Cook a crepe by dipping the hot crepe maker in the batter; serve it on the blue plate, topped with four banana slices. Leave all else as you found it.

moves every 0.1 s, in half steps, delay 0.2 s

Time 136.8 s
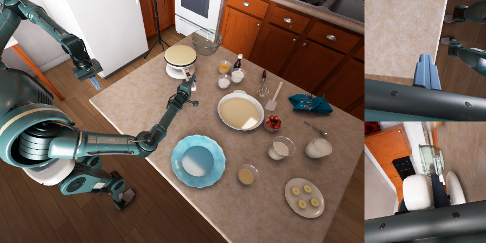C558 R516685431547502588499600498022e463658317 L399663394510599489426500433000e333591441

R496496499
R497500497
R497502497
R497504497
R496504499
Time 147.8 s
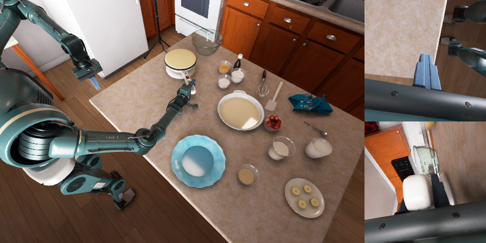C558 R516691431547502588499600498022e461658320 L399663394510599489426500433000e333591441

hold
hold
hold
hold
hold
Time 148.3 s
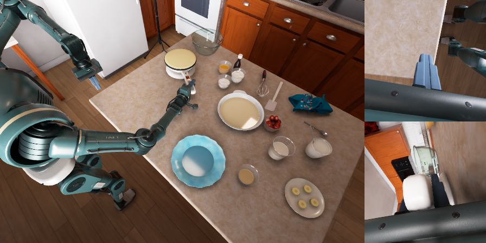C558 R516691431547502588499600498022e461658320 L399663394510599489426500433000e333591441

hold
hold
hold
hold
hold
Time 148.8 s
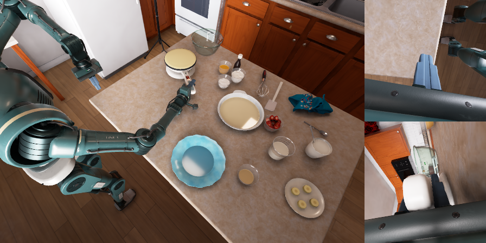C558 R516691431547502588499600498022e461658320 L399663394510599489426500433000e333591441

hold
hold
hold
hold
hold
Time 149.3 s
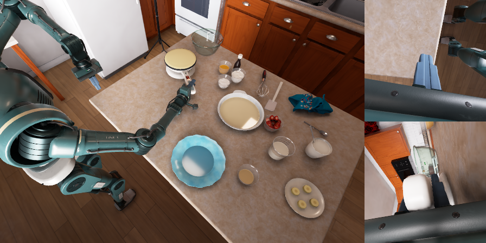C558 R516691431547502588499600498022e461658320 L399663394510599489426500433000e333591441

hold
hold
hold
hold
hold
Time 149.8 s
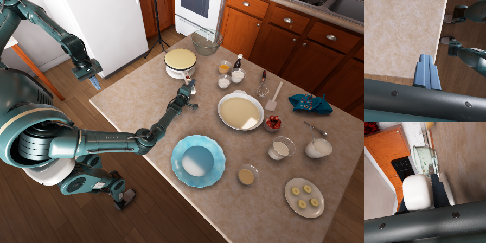C558 R516691431547502588499600498022e461658320 L399663394510599489426500433000e333591441

hold
hold
hold
hold
hold
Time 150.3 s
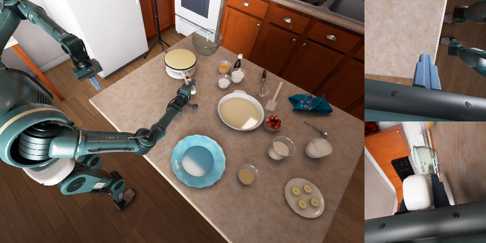C558 R516691431547502588499600498022e461658320 L399663394510599489426500433000e333591441

hold
hold
hold
hold
hold
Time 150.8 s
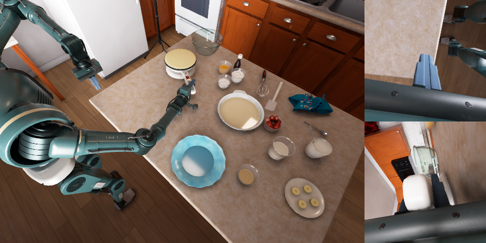C558 R516691431547502588499600498022e461658320 L399663394510599489426500433000e333591441

hold
hold
hold
hold
hold
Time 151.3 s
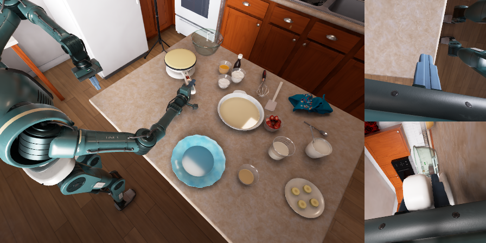C558 R516691431547502588499600498022e461658320 L399663394510599489426500433000e333591441

hold
hold
hold
hold
hold
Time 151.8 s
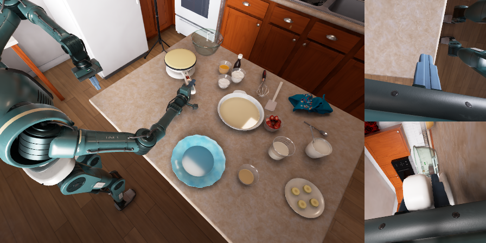C558 R516691431547502588499600498022e461658320 L399663394510599489426500433000e333591441

hold
hold
hold
hold
hold
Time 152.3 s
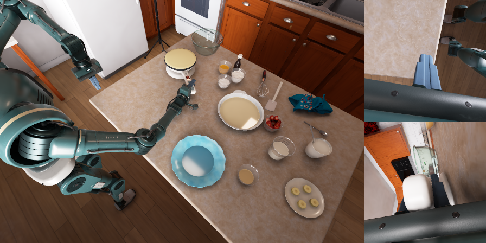C558 R516691431547502588499600498022e461658320 L399663394510599489426500433000e333591441

hold
hold
hold
hold
hold
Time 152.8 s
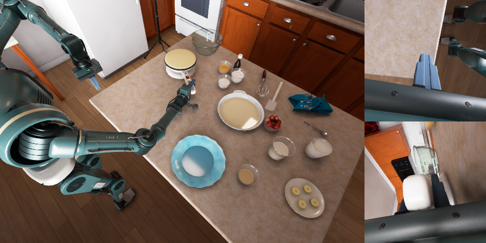C558 R516691431547502588499600498022e461658320 L399663394510599489426500433000e333591441

hold
hold
hold
hold
hold
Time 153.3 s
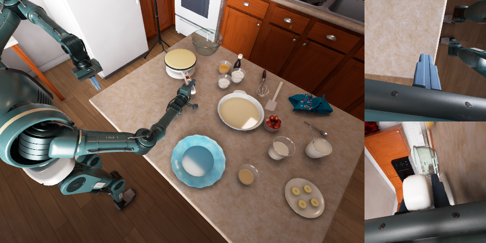C558 R516691431547502588499600498022e461658320 L399663394510599489426500433000e333591441

hold
hold
hold
hold
hold
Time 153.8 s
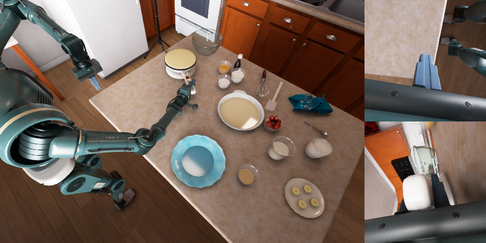C558 R516691431547502588499600498022e461658320 L399663394510599489426500433000e333591441

hold
hold
hold
hold
hold
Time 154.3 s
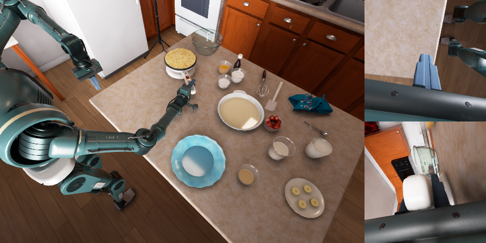C558 R516691431547502588499600498022e461658320 L399663394510599489426500433000e333591441

hold
hold
hold
hold
hold
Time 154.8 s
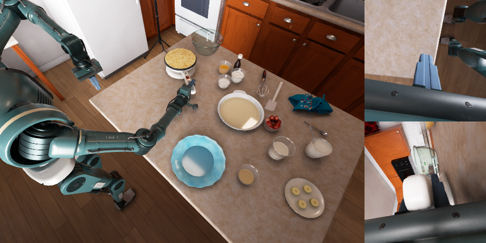C558 R516691431547502588499600498022e461658320 L399663394510599489426500433000e333591441

hold
hold
hold
hold
hold
